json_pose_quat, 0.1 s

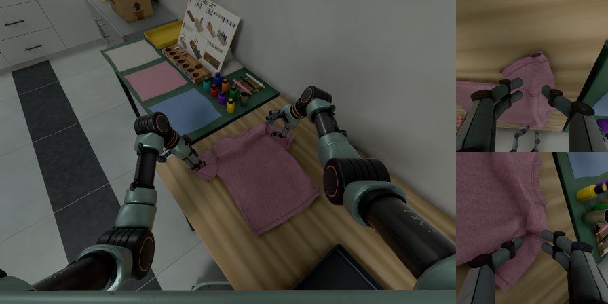R 716 -181 857, 30 38 -87, 87 27 42, 29, tips 0 -24 146, 12 23 147, -12 23 147. L 562 109 857, 13 -42 -90, 90 43 -7, 29, tips 0 24 146, 12 -23 147, -12 -23 147. Base. Head 0 54. Camera 128 0 1511, 58 0 -81, 0 -100 0
{"right": {"position": [0.716, -0.181, 0.857], "rotation": [0.016, 0.551, 0.795, 0.253], "gripper": 0.029, "thumb": [0.000, -0.024, 0.146], "index": [0.012, 0.023, 0.147], "middle": [-0.012, 0.023, 0.147]}, "left": {"position": [0.562, 0.109, 0.857], "rotation": [0.168, 0.512, 0.830, -0.148], "gripper": 0.029, "thumb": [0.000, 0.024, 0.146], "index": [0.012, -0.023, 0.147], "middle": [-0.012, -0.023, 0.147]}, "base": [0.000, 0.000, 0.000], "head": [-0.001, 0.948]}

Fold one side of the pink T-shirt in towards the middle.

{"right": {"position": [0.710, -0.188, 0.869], "rotation": [-0.007, 0.563, 0.787, 0.251], "gripper": 0.031}, "left": {"position": [0.558, 0.114, 0.870], "rotation": [0.181, 0.513, 0.827, -0.145], "gripper": 0.031}, "head": [-0.001, 0.947]}
